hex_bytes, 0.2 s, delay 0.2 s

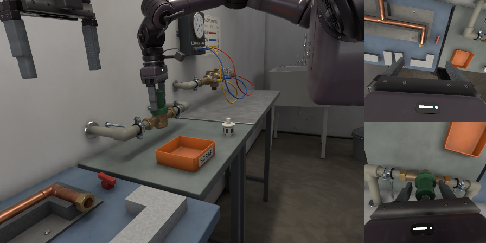R -88 155 741, 0 100 0, -25 0 -97, 70. L -186 8 379, 0 100 0, 43 0 90, 110. Base. Camera 278, -2 28 96, 100 7 0

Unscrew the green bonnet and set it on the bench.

8007F98167FE801D1A5E0800800800800800800000800800800
